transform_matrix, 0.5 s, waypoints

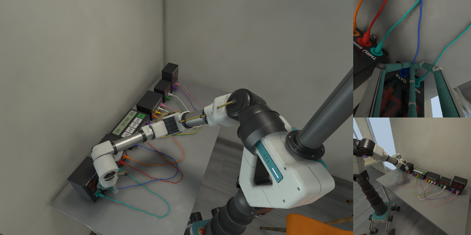R 582 -266 40, 14 -16 -98, 41 91 -9, 0, tips 0 -10 198, 2 2 199, -3 3 196. Base. Camera 370 202 1029, -17 -66 -73, -98 21 4
matrix: -0.899 0.414 0.145 0.582 0.392 0.906 -0.161 -0.266 -0.198 -0.088 -0.976 0.040; gripper: 0.000; thumb: 0.000 -0.010 0.198; index: 0.002 0.002 0.199; middle: -0.003 0.003 0.196
base: 0.000 0.000 0.000

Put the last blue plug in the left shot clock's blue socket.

matrix: -0.896 0.416 0.153 0.580 0.392 0.905 -0.167 -0.265 -0.208 -0.089 -0.974 0.039; gripper: 0.020; thumb: 0.000 -0.018 0.200; index: 0.016 0.009 0.199; middle: -0.016 0.009 0.199
